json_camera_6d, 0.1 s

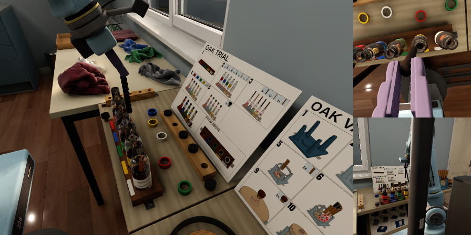R -112 -98 399, 37 63 69, 44 54 -72, 12. Base. Camera 477, 1 -80 -60
{"arm": {"position": [-0.112, -0.098, 0.399], "rotation": [0.823, -0.563, 0.076, 0.435, 0.538, -0.722], "gripper": 0.012}, "base": [0.000, 0.000, 0.000]}

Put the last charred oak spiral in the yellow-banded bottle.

{"arm": {"position": [-0.113, -0.075, 0.403], "rotation": [0.829, -0.556, 0.068, 0.421, 0.539, -0.730], "gripper": 0.000}, "base": [0.000, 0.000, 0.000]}
